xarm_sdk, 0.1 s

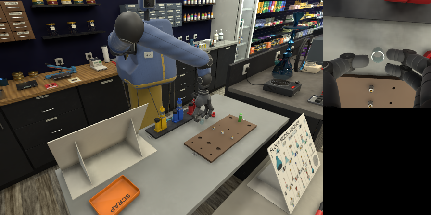R 636 74 33, 0 0 -100, -22 98 0, 29, tips 0 -26 159, 15 25 160, -15 26 160. Base. Camera 1379 -538 640, -80 37 -48, 44 89 -5
arm.set_servo_cartesian([636.3, 73.6, 33.0, 180.0, -0.1, -167.3])
arm.set_gripper_position(160)
arm.move_thumb(0.0, -25.6, 158.7)
arm.move_index(15.2, 25.2, 160.4)
arm.move_middle(-15.2, 25.8, 160.3)
base.move(0.0, 0.0, 0.0)

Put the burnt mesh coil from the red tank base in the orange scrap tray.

arm.set_servo_cartesian([631.8, 75.3, 71.9, 180.1, -0.3, -167.3])
arm.set_gripper_position(120)
arm.move_thumb(0.0, -22.4, 158.6)
arm.move_index(15.2, 20.2, 160.4)
arm.move_middle(-15.2, 20.8, 160.3)
base.move(-0.2, 0.0, 0.0)
